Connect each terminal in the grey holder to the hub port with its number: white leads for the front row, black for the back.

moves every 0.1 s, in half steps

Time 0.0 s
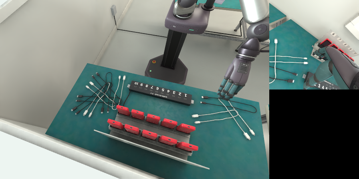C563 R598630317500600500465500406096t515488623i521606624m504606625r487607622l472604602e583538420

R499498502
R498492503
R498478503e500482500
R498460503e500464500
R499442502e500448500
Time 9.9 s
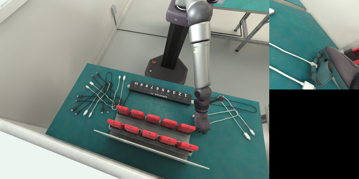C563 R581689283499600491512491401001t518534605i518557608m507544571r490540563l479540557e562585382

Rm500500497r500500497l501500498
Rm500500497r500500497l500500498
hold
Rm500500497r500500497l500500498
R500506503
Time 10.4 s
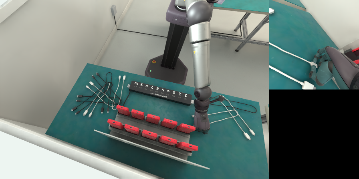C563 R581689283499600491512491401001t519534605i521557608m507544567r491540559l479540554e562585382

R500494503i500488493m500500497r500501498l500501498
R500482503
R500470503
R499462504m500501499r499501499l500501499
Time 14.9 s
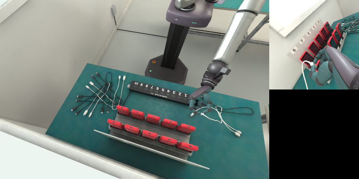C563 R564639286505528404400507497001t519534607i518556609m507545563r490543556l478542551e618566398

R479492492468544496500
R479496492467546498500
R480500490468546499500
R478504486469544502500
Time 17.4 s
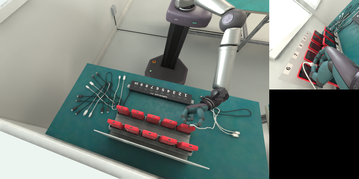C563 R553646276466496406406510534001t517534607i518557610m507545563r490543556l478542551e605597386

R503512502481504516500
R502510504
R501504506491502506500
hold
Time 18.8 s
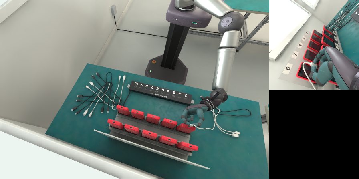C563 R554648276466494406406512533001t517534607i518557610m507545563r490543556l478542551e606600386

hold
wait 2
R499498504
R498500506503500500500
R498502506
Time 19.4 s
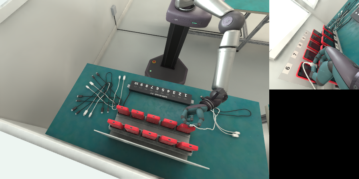C563 R554648276466495406406513533001t517534607i518557610m507545563r490543556l478542551e606600386

R499504504
hold
R499504502502500501500
R499502502504500508500
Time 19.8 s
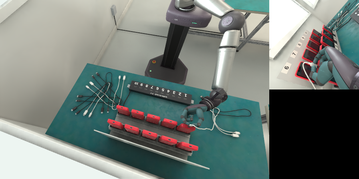C563 R554649276466496406406512533001t517534607i518557610m507545563r490543556l478542551e606600386

R500502503506500512500
R499502504500494510500
R498504503495488504500
R496504505491494496500
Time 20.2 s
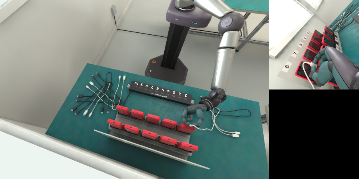C563 R554649276469495405405507531001t517534607i518557610m507545563r490543556l478542551e607601386

R498504506491506488500
R498504503498516486500
R499504502506520485500i505480484
R499502502513510489500
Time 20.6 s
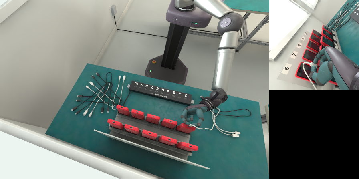C563 R554649276464494407407513535001t517534607i518557610m507545563r490543556l478542551e605601386

R497502500515496496500
R498504503514484505500
R498504503510480510500
R499504504502490514500
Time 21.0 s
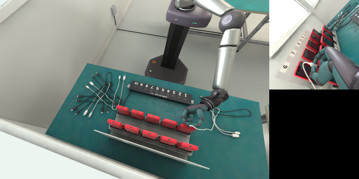C563 R554649276468501405406511532001t517534607i518557610m507545563r490543556l478542551e606597386

R500506503496502512500
R501506506492508504500
R499506504492508497500
R498504506495504494500
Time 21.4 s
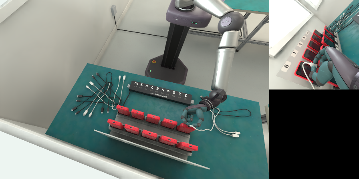C563 R554650276467497406406508533001t517534607i518557610m507545563r490543556l478542551e605601386

hold
hold
R498504503500500497500
hold
hold
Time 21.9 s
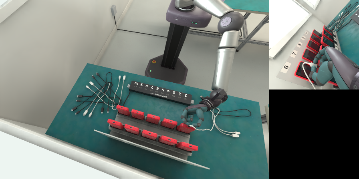C563 R554650276466497406406510534001t517534607i518557610m507545563r490543556l478542551e605600386

R498506503
R498508503503500500500
R498512503
R498514503
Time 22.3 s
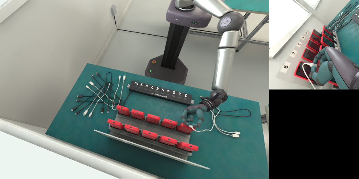C563 R554650276466498406406510534001t517534607i518556610m507545563r490543556l478542551e605600386

hold
R498508506500500500500
hold
hold
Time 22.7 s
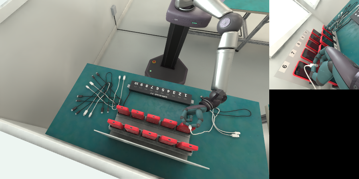C563 R554651276466498406406510534001t517534607i518556610m507545563r490543556l478542551e605601386

hold
hold
R496476505508490503500
R496452505514482508500e534440515
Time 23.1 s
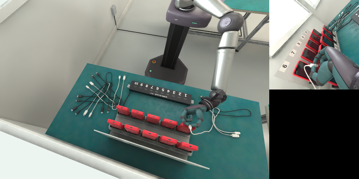C563 R554651276468499405406509532001t517534607i518557610m507545563r490543556l478542551e605601386

R494436508521472513500e546420522
R496436509527466515500e547420524
R493442512530462517500e543426526
R492448514530460520500
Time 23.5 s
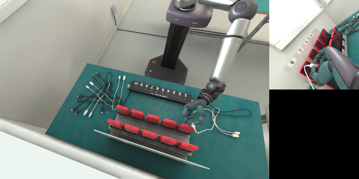C563 R554642276485510402401498515001t517534607i518556610m507545563r490543556l478542551e612588389

R493454517531460523500
R493458517529462524500
R493464520529462524500
R493470522528462526500
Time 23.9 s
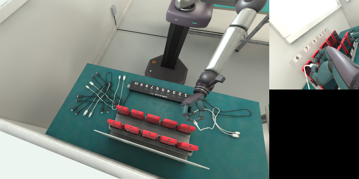C563 R554636278503524403401485493001t517534607i518556610m507545563r490543556l478542551e618582393

R493480527528462526500
R496490529527460527500
R497502530527458527500
R499512532526458529500
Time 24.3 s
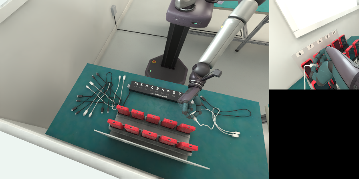C563 R554635283517539410408474471001t517534607i518557610m507545563r490543556l478542551e615574393

R502520531526456529500
R502528531524456528500
R503534530524456528500
R500540530524456528500
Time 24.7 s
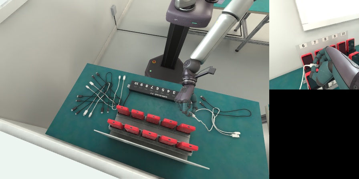C563 R555640287529554421422466448001t517534607i518556610m507545563r490543556l478542551e607567392

R500542527524456528500
R500546527524456525500e455500484
R499550524524456525500e459510482
R501552523524456525500e463516483
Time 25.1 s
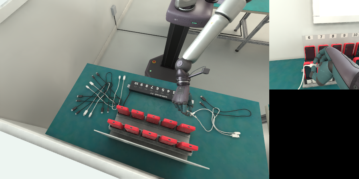C563 R555648291537567436441464428001t517534607i518556610m507545563r490543556l478542551e600567390

R499554522525458526500
R500554520527458525500
R501554518527458525500
R500554517525458526500
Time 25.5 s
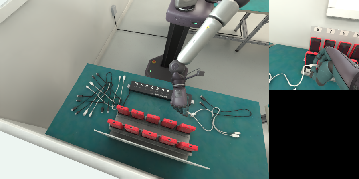C563 R556657294539580455463469413001t517534607i518556610m507545563r490543556l478542551e595569387

R501554516525458526500
R501554513524458528500e483538485
R502554511526458529500e489546484
R503554510525458531500
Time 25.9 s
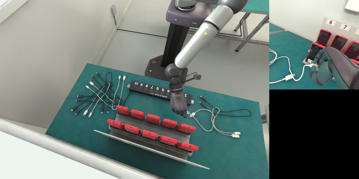C563 R556666297535590474487477403001t517534607i518557610m507545563r490543556l478542551e592574385

R502552507523460529500
R502552507522460531500
R504552505519460531500
R504552505516460532500
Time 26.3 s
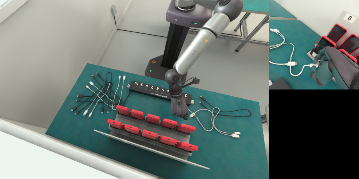C563 R556674298523597491511489401001t517534607i518557610m507545563r490543556l478542551e591581383

R504556505512468524500
R502560507508480516500
R501546506
hold
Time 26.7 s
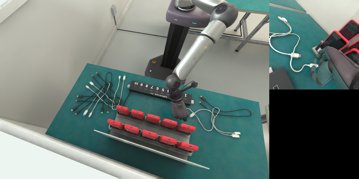C563 R556682299515599498523495403001t517534607i518557610m507545563r490543556l478542551e590588382

hold
R500504503
hold
hold
R502510504
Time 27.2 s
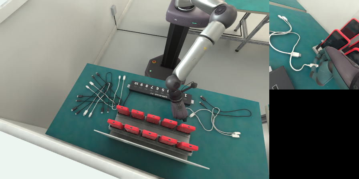C563 R556683299515599498523495403001t517534607i518557610m507545563r490543556l478542551e590589382

R502520504
R503530502
R505534504
hold
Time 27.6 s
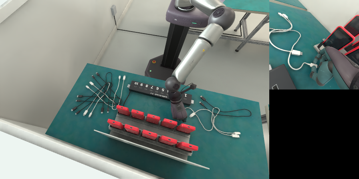C563 R556687299515599498523495403001t516534607i518557610m507545563r490543556l478542551e589591382

R503514502t503515491i504484489
Rt501505497i501494497
R500504503t500499500i500501500
Rt500496501i500503500
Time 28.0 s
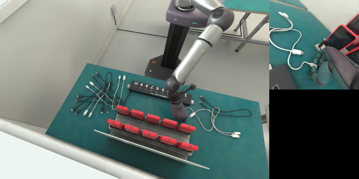C563 R557688299515599498523495403002t516534606i518557609m507545563r490543556l478542551e589592382

Rt500494501i499506500
Rt499486500i498517499m500499505r500498503l500499501
Rt500489499i498512498m500498507r500497504l501498505
Rt501490500m500499507r500499505l500499504
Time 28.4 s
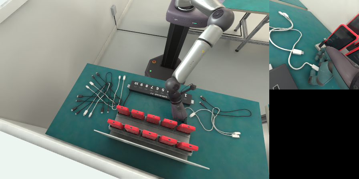C563 R557689299515599498523495403021t516521606i517571608m507543569r490541559l479540554e589593382

R499496502t501495499i500500499m500500506r500499503l500499503
R499484502t501500500r500500502l500500502
R499466502r500500502
R499436502t500504500m499500501r500500502l500500502
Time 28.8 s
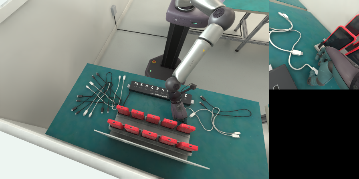C563 R557686299515599498523495403022t517520606i517571608m507543573r490541562l478540557e589592382

R499416502r500500502e517454507
R499428504m500500501r500500502l500500502
R499454504r500500502
Rt500501500r500500502l501500501
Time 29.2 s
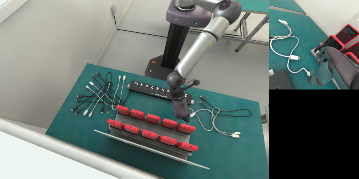C563 R557677299515599498523495403019t517523606i517571608m506543574r490541565l478540559e591585383

hold
Rl501499501
hold
R498492503t501504500i501495500
R496460512498510503500
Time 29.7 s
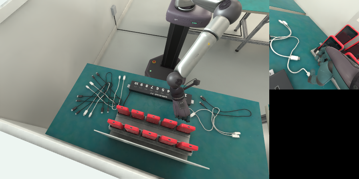C563 R557676299515599498523495403017t517524606i517570608m506543574r490541566l479539560e592585383

R493424522497522508500t501504500i501495500
R481404529494532511500
R469410532495538514500t500502500
R455452527495542516500t500498500e549466524
